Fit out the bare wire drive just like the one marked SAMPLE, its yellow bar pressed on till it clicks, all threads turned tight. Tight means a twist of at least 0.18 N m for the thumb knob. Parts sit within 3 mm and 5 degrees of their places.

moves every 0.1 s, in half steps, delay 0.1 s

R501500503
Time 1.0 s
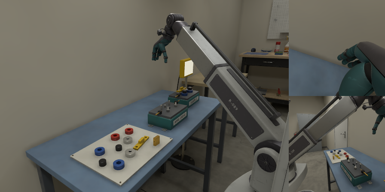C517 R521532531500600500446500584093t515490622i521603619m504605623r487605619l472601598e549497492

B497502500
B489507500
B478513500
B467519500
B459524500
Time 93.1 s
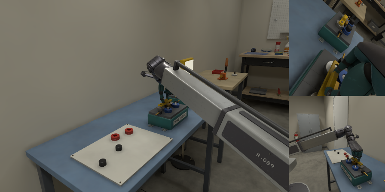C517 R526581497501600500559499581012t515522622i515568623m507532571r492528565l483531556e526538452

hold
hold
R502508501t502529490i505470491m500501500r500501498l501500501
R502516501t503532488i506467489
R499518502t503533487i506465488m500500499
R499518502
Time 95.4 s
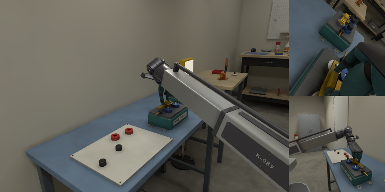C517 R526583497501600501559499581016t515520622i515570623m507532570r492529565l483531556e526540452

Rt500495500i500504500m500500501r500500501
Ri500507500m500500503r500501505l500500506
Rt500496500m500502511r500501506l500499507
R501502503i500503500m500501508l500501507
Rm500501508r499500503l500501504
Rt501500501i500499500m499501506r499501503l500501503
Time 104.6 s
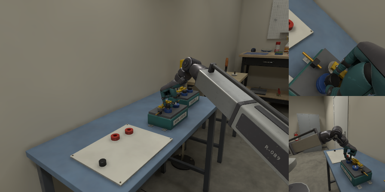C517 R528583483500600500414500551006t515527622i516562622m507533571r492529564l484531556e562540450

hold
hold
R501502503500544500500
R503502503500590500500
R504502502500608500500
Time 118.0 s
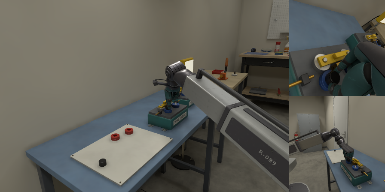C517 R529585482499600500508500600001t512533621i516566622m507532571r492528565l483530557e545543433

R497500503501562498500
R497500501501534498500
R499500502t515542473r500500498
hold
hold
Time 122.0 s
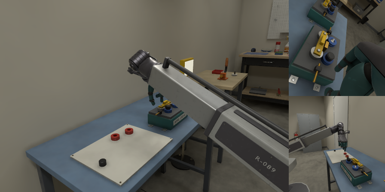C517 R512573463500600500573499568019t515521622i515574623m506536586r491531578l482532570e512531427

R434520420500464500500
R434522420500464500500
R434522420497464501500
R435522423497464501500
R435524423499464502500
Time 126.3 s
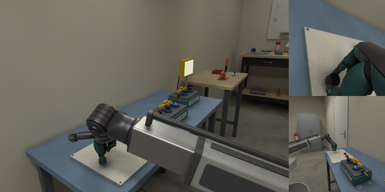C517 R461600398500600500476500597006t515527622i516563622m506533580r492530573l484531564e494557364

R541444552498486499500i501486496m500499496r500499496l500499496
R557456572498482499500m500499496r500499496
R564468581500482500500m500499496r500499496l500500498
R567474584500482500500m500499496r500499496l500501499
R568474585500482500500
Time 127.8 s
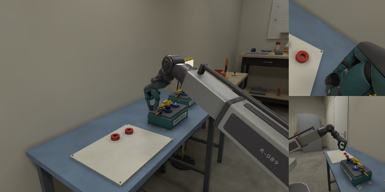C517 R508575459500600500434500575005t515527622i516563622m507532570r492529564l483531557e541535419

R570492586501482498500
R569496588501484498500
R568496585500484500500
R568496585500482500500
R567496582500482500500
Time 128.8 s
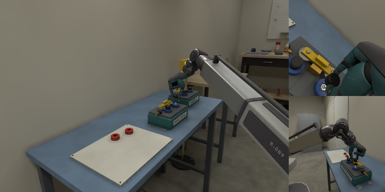C517 R540576499500600500415500553005t515527622i516563622m507532570r492529564l483531557e572533464

R501526503
hold
hold
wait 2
R500500500500498500500
R498500499
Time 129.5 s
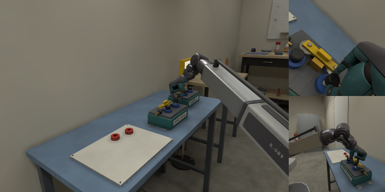C517 R541581500500600500414500552005t515527622i516563622m507532570r492529564l483531557e573538465

hold
hold
hold
R499502502
R499506502
R499508502
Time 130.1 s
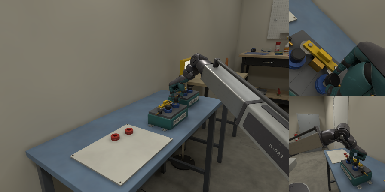C517 R540581500500600500414500551005t515527622i516563622m507532570r492529564l483531557e573538465

R500508500
R500506500
R500508500
R499508502t504519493
R499510502
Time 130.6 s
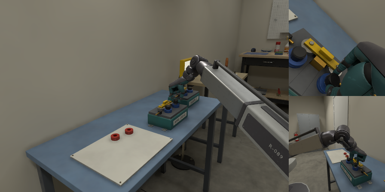C517 R540583500500600500414500551005t515527622i516563622m507532570r492529564l483531557e573540465

hold
hold
hold
R500500500500546500500
R502500501500590500500
R502500501500608500500
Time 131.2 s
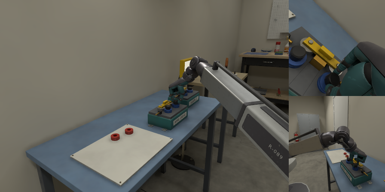C517 R540584500500600500421500561005t517527622i516563622m507532570r492529564l483531557e571541463

R500500500501610498500
R500500500501610498500
R502500501503604499500
R499498502503568499500
R499498502
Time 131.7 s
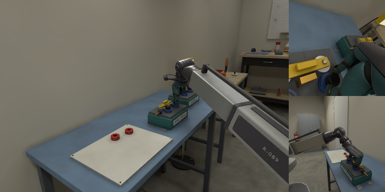C517 R541584500499600499505501600005t516528622i516563622m507532570r492529564l483531557e553541450

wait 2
Rt502514496i501490498
Rt501505499i501497500
Rt500499500i500501500r500500499
Rr500500499
Rt501500500i500501500r499500500
Rt501500500i500501500r499500500
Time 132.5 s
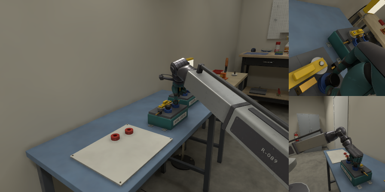C517 R541584500500600500517500599009t515525622i516565623m507532570r492529565l483531557e550541450

Rt501498499i500503500r500500499
Rt500494499i499508500m500500503r500500503l500500504
Rm500501507r500501507l500500505
Rt499498500m500500509r499501506l500501510
R502502496t500501501i500501500m500503510l500501506
R507502473t500503501r500501503
R514504447m500503506r500501503l500501502
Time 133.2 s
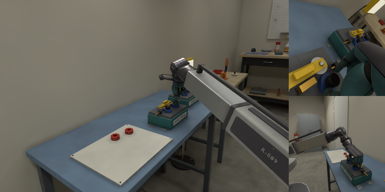C517 R541584500500600500517500599017t515520621i515573623m507533580r492530572l482531564e550541450

R508502438500494500500r500501503l500501502
R495502444498484499500m499501503r500501503l500501502
R468500463498472499500i502487500r500501503l500501502
R451500488500464500500i502490500l500500504
R461500525500462500500i501497500
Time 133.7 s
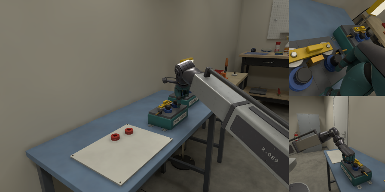C517 R540584487500600500506500600017t515523622i515573623m506536586r492531577l482533567e553542437

R482500549497462501500i500501500
R507500544499468502500i500503500
R528500527499478502500i499503500
R537500515500488500500
R535500510
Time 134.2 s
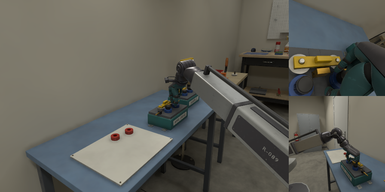C517 R537585494500600500477500597016t515523622i516572623m506536586r492532578l482532570e557542446

R539500501
R536500487i499492500
R530500469500494500500i499487500
R517500455500484500500i501484500
R487500453500474500500i503480500
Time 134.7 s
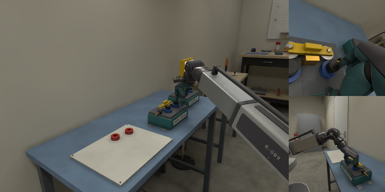C517 R546584493500600500473500596023t515523622i513585622m506536586r492532578l482532570e565542445

R459500468500466500500
R456500506498462499500i500499500
R465500537497462501500i500505500
R490500546499470502500i500506501
R515500537500478500500i500504500
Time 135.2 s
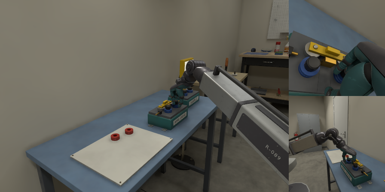C517 R539584490500600500446500584014t515523622i515568623m506536586r492532578l482532570e565542446

R528500527500488500500
R530500521i499501500
R535502515
R540502504i498493500
R539500484500494500500i499488500
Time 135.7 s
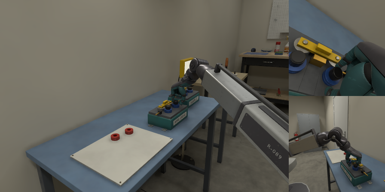C517 R544584496500600500437500578021t515523622i516582623m506536586r492532578l482532570e571541454

R534500465500484500500i501484500
R508502451500474500500i502482500
R476502453498466499500i502488499
R458500487498462499500i500501500
R455500520498464499500i500505500
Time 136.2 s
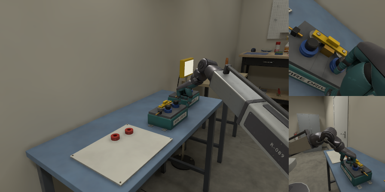C517 R548585488500600501425500566014t515523622i515567623m506536586r492532578l482532570e577542449

R472500536498476499500i500506501
R497500538499488502500
R514500534i500502500
R515500530
R515500521
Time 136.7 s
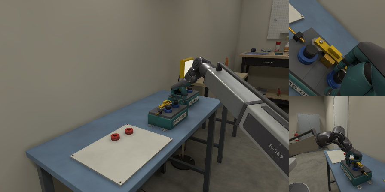C517 R542584495500600500414500551017t515523622i517574623m506536586r492532578l482532570e575541461

R511500511i498495499
R507500503i498493499
Ri499491499
Ri500489499
Ri500488499
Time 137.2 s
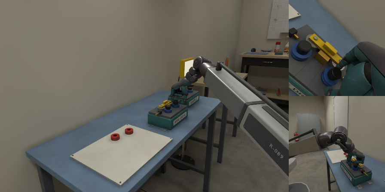C517 R544585498499600500414500551020t515523622i514579623m506536586r492532578l482532570e576541464

R508500501i501487499
R518500503i501487499
R531498504i501486499
R542498492i502484499
R542498472i502481499
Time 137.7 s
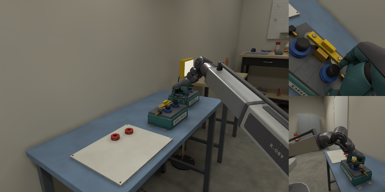C517 R546585499500600500414500551021t515523622i513580623m506536586r492532578l482532570e578541464

R515500448i503479499
R484500441i501495500
R454500470i500507501
R442500508i499510501
R462500529i499508501
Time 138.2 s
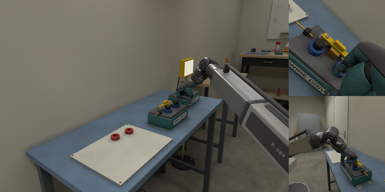C517 R547584489499600500414499551012t515523622i516564623m506536586r492532578l482532570e579542455

R494500534
R512500533
R519500532
R529502529
R535500521
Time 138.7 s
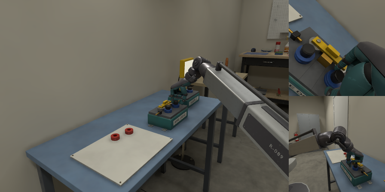C517 R543584497500600500414500551019t515523622i516577623m506536586r492532578l482532570e575541463

R545500502i499492499
R546500478i500490499
R521500450i501489499
R483500437i501496500
R451500462i500501501
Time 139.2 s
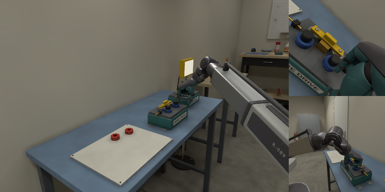C517 R552584495499600500414499551016t515523622i515570622m506536586r492532578l482532570e583542460

R439500500i500503501
R460500529
R491500537
R509500536
R517500531
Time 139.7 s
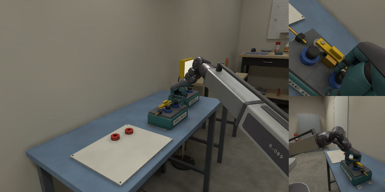C517 R542584494500600500414500551016t515523622i515572623m506536586r492532578l482532570e574541460

R528500527
R537500520i499496499
R548500500i499493499
R548500479i500490499
R519500449i501489499
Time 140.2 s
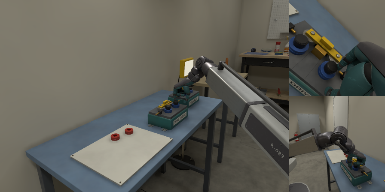C517 R548585499500600500414500551020t515523622i514579623m506536586r492532578l482532570e580541465

R481500436i501495500
R451500462i501501501
R441500501i500503501
R460500529
R491500537
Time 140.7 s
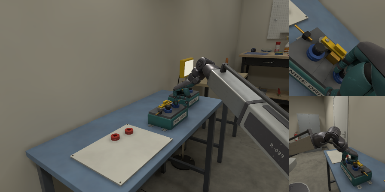C517 R543584490500600500414500551016t515523622i515571623m506536586r492532578l482532570e576542456

R509500536
R513500531
R504502526
R492504518
R490504509i499496499
